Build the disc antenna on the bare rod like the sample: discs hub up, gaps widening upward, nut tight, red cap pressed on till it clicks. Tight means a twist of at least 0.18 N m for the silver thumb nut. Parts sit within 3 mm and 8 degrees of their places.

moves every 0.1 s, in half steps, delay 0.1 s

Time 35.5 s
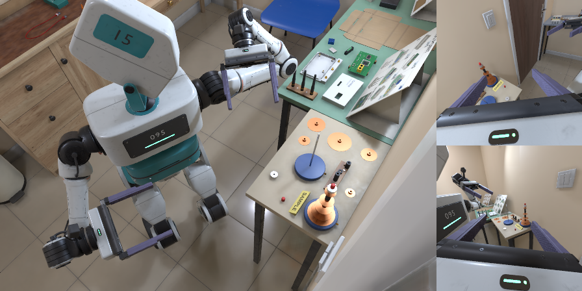C555 R450699341590507544541524412128e367758344 L515686414510550414401507493128e548714489

hold
R500496500 L500496500
R500486500e500486500 L500486500e500484500
R500470500e500470502 L500470500e500472500
R500458500e500458500 L500458500e500458500
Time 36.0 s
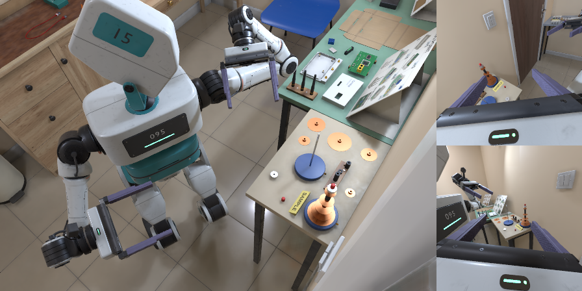C555 R450696341590507544541524412128e367757344 L515683414510550414401507493128e548712489

R500450500e501452494 L500450500e502448498
R500450500e501454494 L500450500e502448498
R500456500e500458498 L500456500e500456500
R500458500e500458500 L500458500e500458500
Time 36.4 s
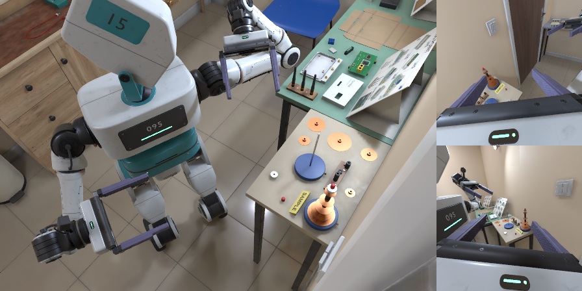C555 R450686341590507544541524412128e368747343 L515673414510550414401507493128e549701489

R500458500e500458502 L500458500e500460500
R500456500e500456500 L500456500e500456500
R500458500e500458500 L500458500e500458500
R500460500e500460502 L500460500e500460500
